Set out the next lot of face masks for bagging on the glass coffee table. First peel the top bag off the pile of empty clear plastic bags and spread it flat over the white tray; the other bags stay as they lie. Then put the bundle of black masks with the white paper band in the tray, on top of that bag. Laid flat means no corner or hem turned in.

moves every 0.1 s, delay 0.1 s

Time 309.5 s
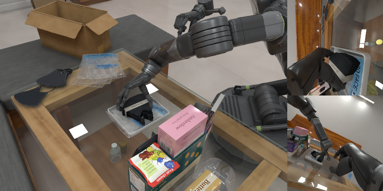C540 R541615487464574443437435457018t515524624i515569625m506543574r490540566l478539559e583594604 L490657420504581441600497502096t514515621i521399625m504397626r487389619l472404607e543569393

hold
hold
hold
L501498500t501497501i499502500
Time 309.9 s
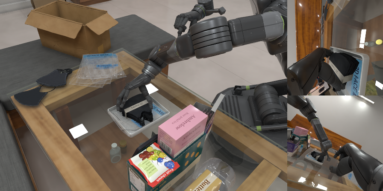C540 R541615487464574443437435457018t515524624i515569625m506543574r490540566l478539559e583594604 L490658420504581441600497502096t514515621i521399626m504397626r487389619l472404606e543569393

hold
hold
hold
hold
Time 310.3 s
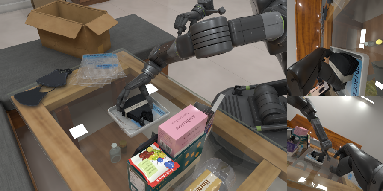C540 R541616487464574443437435457018t515524624i515569625m506543574r490540566l478539559e583594604 L490658420504581441600497502096t515515621i521399625m504397626r487389619l472404606e543569393

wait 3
Lm500503500l500499500
Lt500499500i500501500m500501500
Lt500501500i500499500m500499500
Lt500501499r500498499
Lt500502499i500499500m500498500r500497498l500499499
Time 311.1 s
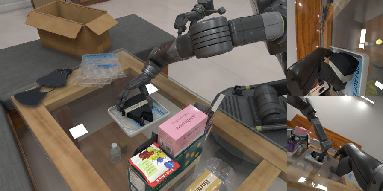C540 R541615487464574443437435457018t515524624i515569625m506543574r490540566l478539559e583594604 L490658420504581441600497502096t515515621i521399625m504396625r487389619l472403606e543569393

Lt500503498i500497499m500497499r500497498l500498499
Lt500504498i500494498m500494497r500495497l500496498
Lt501510495i500485492m500488493r500491494l500488493
Lt503508496m500489494r500493495l500484489
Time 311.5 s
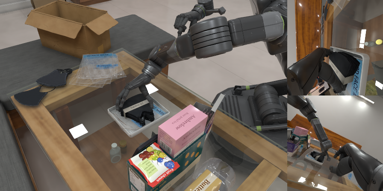C540 R541615487464574443437435457018t515524624i515569625m506543574r490540566l478539559e583594604 L490658420504581441600497502096t515519619i521395624m504392624r487385617l472401605e543569393

Lt498504498r500497498
Lt499499500r500502502
hold
hold
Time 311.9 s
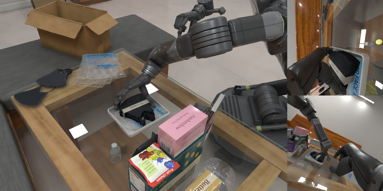C540 R541615487464574443437435457018t515524624i515569625m506543574r490540566l478539559e583594604 L490658420504581441600497502096t515525616i521382617m504382618r487379613l472385594e543569393

L501490502
L501481503
L501471503
L503465502501500500500
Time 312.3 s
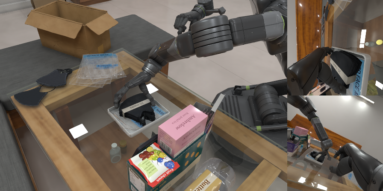C540 R541615487464574443437435457018t515524624i515569625m506543574r490540566l478539559e583594604 L490655420504581441600497502096t515524616i521382617m504382618r487381614l472385594e544567392

L508459497504501500500
L514454491507501500500
L520452484510502500500
L523451481511502501500
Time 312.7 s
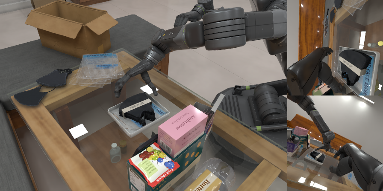C540 R541615487464573442437435457018t515524624i515569625m506543574r490540566l478539559e583594604 L492640419503584445600497501096t515524616i521382617m504382618r487381614l472385594e550559385

R501499500501500500500 L525452479512503501500e550500454
L524452480512503500500e551507458
L524452480512503500500e550513464
L524451480512502500500e547517470
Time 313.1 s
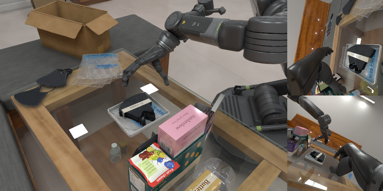C540 R541615487464574443437436456018t515524624i515569625m506543574r490540566l478539559e583594604 L502621412500591460600499496096t515524616i521382617m504382618r487381614l472385594e570558366

L523454481511502500500
L520459483510502500500
L516470487507502500500
L511479492505501500500
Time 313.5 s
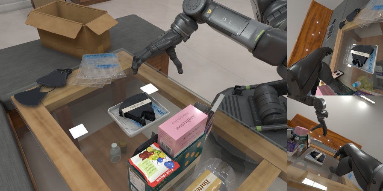C540 R541615487464574443437436456018t515524624i515569625m506543574r490540566l478539559e583594604 L510603405498597475600500493096t515524616i521382617m504382618r487381614l472385594e587566356

L506488496
hold
L501498500
hold
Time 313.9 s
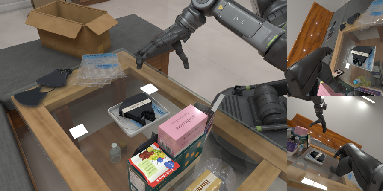C540 R541616487464574443437436456018t515524624i515569625m506543574r490540566l478539559e583594604 L513598403498598479600500492096t515524616i521382617m504382618r487381614l472385594e591569354

hold
hold
hold
hold
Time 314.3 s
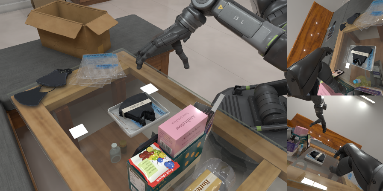C540 R541615487464574443437436456018t515524624i515569625m506543574r490540566l478539559e583594604 L513598403498598479600500492096t515524616i521382617m504382618r487381614l472385594e591569354

hold
hold
hold
hold
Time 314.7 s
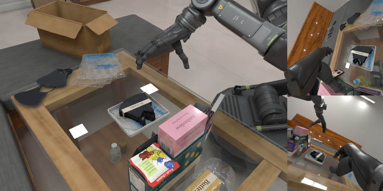C540 R541615487464574443437436456018t515524624i515569625m506543574r490540566l478539559e583594604 L513598403498598479600500492096t515524616i521382617m504382618r487381614l472385594e591569354

done
